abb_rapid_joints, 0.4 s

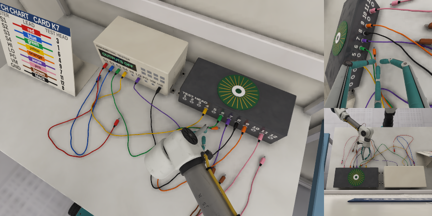R joints 121 60 -116 115 -126 71 83, 656 -318 48, 65 -25 -72, -67 25 -70, 14, tips 0 -14 199, 11 7 198, -12 7 199. Torso joints 254. Base. Camera 386 -288 724, 40 21 -89, 47 -88 0
MoveAbsJ [121.1,60.0,-115.7,115.0,-126.2,71.2,83.3], vmax, fine, tool0;
g_MoveTo 14.5;
Set_thumb [0.0,-14.4,198.7];
Set_index [11.3,6.7,198.5];
Set_middle [-11.7,6.6,198.7];
Set_torso [254.2];
Set_base [0.0,0.0,0.0];

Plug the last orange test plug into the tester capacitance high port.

MoveAbsJ [117.0,56.6,-116.5,110.0,-129.6,68.3,86.1], vmax, fine, tool0;
g_MoveTo 17.9;
Set_thumb [0.0,-15.4,199.7];
Set_index [13.3,7.7,199.5];
Set_middle [-13.7,7.6,199.7];
Set_torso [256.4];
Set_base [0.0,0.1,0.0];
